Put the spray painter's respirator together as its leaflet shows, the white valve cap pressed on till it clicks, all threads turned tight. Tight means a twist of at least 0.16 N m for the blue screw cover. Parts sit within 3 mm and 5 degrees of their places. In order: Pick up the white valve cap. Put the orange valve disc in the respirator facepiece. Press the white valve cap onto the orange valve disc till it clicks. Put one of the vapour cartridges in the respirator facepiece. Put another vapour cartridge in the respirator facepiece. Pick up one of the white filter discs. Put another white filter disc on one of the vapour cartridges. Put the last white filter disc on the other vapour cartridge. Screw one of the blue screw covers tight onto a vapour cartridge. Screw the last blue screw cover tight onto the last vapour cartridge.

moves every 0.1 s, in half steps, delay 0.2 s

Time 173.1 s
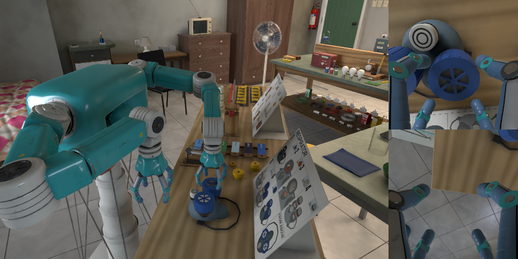C526 R469620397500600500568500426079t500454623i547500623m500546623r454500623e423572341 L513649449501600500450500586077t500545623i545500623m500455623r455500623e507580520

L498496500502396500500
L498496500502396500500
L498498500500394500500
L498498500500394500500
L500498500500394502500
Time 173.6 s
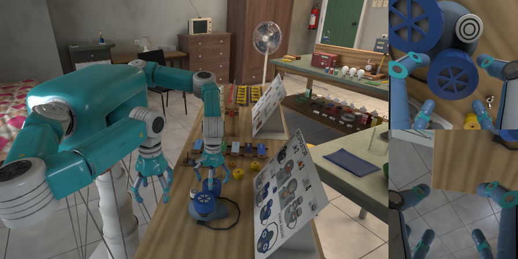C526 R469620397500600500568500426079t500454623i547500623m500546623r454500623e423572341 L513649449501600500400501506078t500546623i546500623m500454623r454500623e507580520

L498498500500394502500
L498496500500394502500
L498496500502394500500e499508504
L498498500502394500500
L498502500500402502500
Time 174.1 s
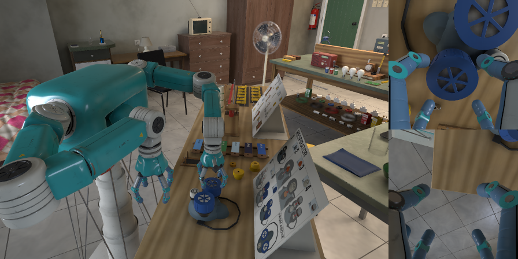C526 R469620397500600500568500426079t500454623i547500623m500546623r454500623e423572341 L513649449500600500442500418078t500546623i546500623m500454623r454500623e507581520

L500512500500440500500
L500522500500480500500t500496500i496500500m500504500r505500500
L498516500t500495500i495500500m500505500
Lt500495500i495500500m500505500r505500500
Lt500495500i495500500m500505500r505500500
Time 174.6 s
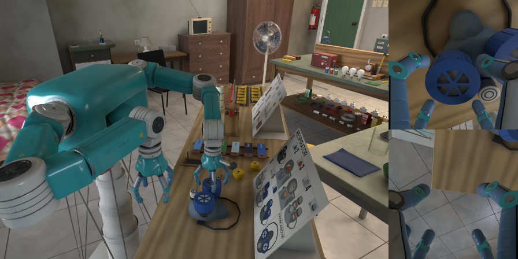C526 R469620397500600500568500426079t500454623i547500623m500546623r454500623e423572341 L514652449500600500506500400077t500545623i546500623m500455623r455500623e507584520

Lt500495500i495500500m500505500r505500500
Lt500493499i490500498m500510498r510500499
Lt500484496i477500494m500523494r522500494
Lt500478493i468500488m500532488r531500489
Lt500481494i472500491m500528491r527500491
Lt500484496i476500493m500524493r523500493
Lt500486497i479500495m500521495r520500495
Lt500488497i481500495m500519495r518500495
Lt500489497i482500496m500518496r517500496
Lt500489498i484500497m500516497r515500497
L498500500t500490498
L498504500500506500500
L498504500500546498500
